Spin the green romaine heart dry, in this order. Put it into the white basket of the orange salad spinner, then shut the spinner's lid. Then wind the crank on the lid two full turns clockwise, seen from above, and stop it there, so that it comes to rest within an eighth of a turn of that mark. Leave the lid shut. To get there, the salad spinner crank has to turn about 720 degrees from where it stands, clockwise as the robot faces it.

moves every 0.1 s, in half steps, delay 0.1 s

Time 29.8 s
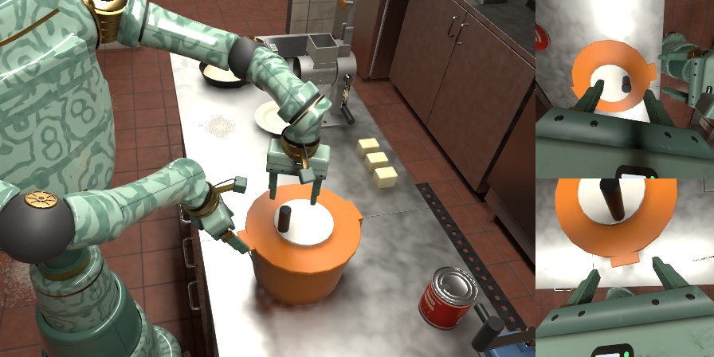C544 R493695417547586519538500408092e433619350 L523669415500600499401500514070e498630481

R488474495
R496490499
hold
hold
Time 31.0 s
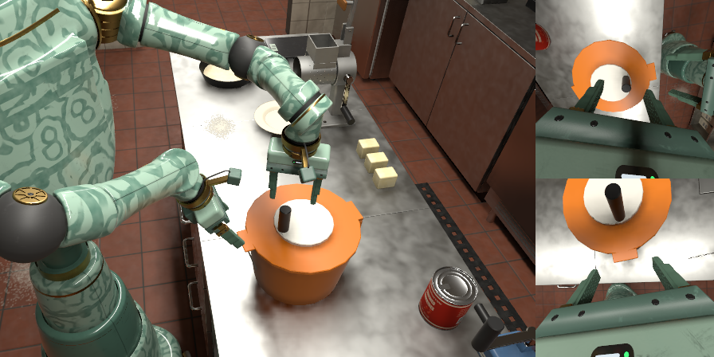C544 R492693417547586520538500408092e433617348 L523669415500600499401500513070e498630481

done
